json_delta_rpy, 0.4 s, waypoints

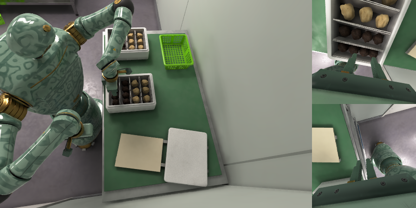R 426 -206 159, 1 0 -100, -87 -50 -1, 14. L 417 72 135, 0 -1 -100, 50 -87 1, 42. Base. Camera 720 -266 921, -8 41 -91, 92 38 9

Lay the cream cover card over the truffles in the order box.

{"right": {"position": {"x": 29.4, "y": -4.3, "z": -8.5}, "rotation": {"roll": -1.1, "pitch": -1.0, "yaw": 8.5}, "grip": 0.00}, "left": {"position": {"x": 26.8, "y": -14.1, "z": -0.5}, "rotation": {"roll": -1.4, "pitch": -0.7, "yaw": -2.0}, "grip": 0.02}, "base": {"forward": -0.1, "left": 0.1, "turn_left": 0.0}}
